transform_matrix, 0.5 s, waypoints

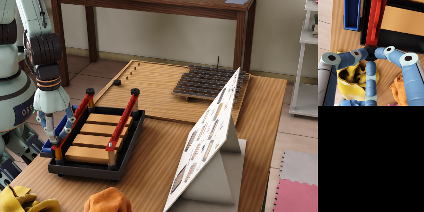R 391 -352 914, 0 0 -100, 98 -19 0, 16, tips 0 -15 145, 14 8 146, -14 8 145. Base. Camera 1010 -1247 1585, -30 82 -48, 94 33 -1
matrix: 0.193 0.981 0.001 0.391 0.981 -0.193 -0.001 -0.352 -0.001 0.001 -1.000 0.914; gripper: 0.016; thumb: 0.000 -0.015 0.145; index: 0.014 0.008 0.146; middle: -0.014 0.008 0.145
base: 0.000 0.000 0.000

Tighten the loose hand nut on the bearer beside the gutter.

matrix: 0.967 0.256 0.003 0.390 0.256 -0.967 0.000 -0.351 0.003 0.001 -1.000 0.912; gripper: 0.001; thumb: 0.000 -0.002 0.139; index: -0.004 -0.002 0.134; middle: 0.003 -0.002 0.134
